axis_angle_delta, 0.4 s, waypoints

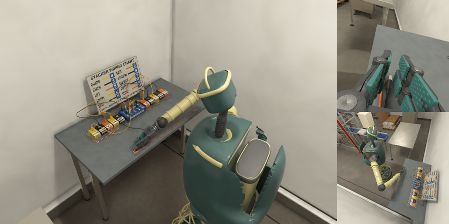R 643 -79 926, 30 87 -38, 95 -32 0, 17. Base. Camera -202 829 2212, 42 -65 -63, -83 -55 1

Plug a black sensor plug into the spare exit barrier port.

position: 0.2 -2.6 -2.4; gripper: 1.4
base: 0.0 0.0 0.0
